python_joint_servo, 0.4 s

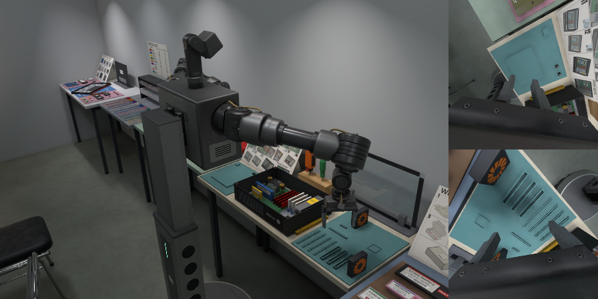R joints 82 65 -117 108 -58 -14 74, 390 -450 133, 0 0 -100, -83 55 0, 102. L joints 101 59 -123 130 -68 -11 -150, 372 373 232, 0 0 -100, 80 -61 0, 33. Torso joints 879. Base. Camera -601 -1277 1054, 46 78 -42, 84 -54 -7
right.servo_j([1.424, 1.131, -2.041, 1.893, -1.010, -0.239, 1.291])
right.gripper.move(0.102)
left.servo_j([1.762, 1.027, -2.154, 2.261, -1.179, -0.186, -2.623])
left.gripper.move(0.033)
torso.move(0.879)
base.move(0.000, 0.000, 0.000)

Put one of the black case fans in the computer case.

right.servo_j([1.417, 1.345, -2.073, 1.719, -0.927, -0.129, 0.441])
left.servo_j([1.762, 1.026, -2.154, 2.259, -1.179, -0.185, -2.624])
